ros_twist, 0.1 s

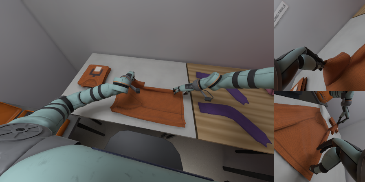R 482 -189 859, 18 1 -98, 1 100 1, 50, tips 11 7 103, 20 70 108, 3 71 106. L 485 134 919, 32 0 -95, -95 -2 -32, 0, tips 12 -40 104, 19 -44 106, 4 -36 104. Base. Head 12 52. Camera 114 16 1388, 53 13 -84, 21 -98 -2

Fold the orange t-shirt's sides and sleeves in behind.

right_twist: {linear: {x: 0.040, y: 0.007, z: -0.019}, angular: {x: 0.01, y: 0.18, z: 0.05}}
right_gripper: {position: 0.052}
right_thumb: {thumb_x: 0.000, thumb_y: 0.000, thumb_z: 0.000}
right_index: {index_x: -0.002, index_y: -0.020, index_z: -0.011}
right_middle: {middle_x: 0.000, middle_y: 0.000, middle_z: 0.000}
left_twist: {linear: {x: 0.000, y: 0.000, z: 0.000}, angular: {x: 0.00, y: 0.00, z: 0.00}}
left_gripper: {position: 0.000}
left_thumb: {thumb_x: 0.000, thumb_y: 0.000, thumb_z: 0.000}
left_index: {index_x: 0.000, index_y: 0.000, index_z: 0.000}
left_middle: {middle_x: 0.000, middle_y: 0.000, middle_z: 0.000}
cmd_vel: {linear: {x: 0.000, y: 0.000}, angular: {z: 0.00}}
head: {pan: 0.00, tilt: 0.00}
